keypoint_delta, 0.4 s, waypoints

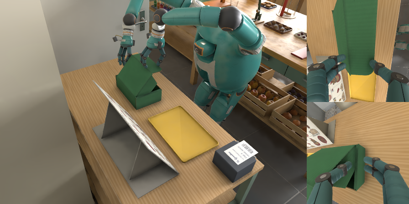R -147 767 1219, -12 80 -59, -54 44 71, 27, tips 0 -23 146, 12 22 146, -12 22 146. L 5 686 1084, -16 98 -8, 88 18 44, 56, tips 0 37 145, 12 -37 146, -12 -36 147. Base. Camera 888, 1 65 76, 100 -2 0

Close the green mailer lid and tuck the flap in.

R430513461564487499575497486t500500499i500500500m500500500 L500499500504501502496499498t500501500i500499500m500500500 B500500500
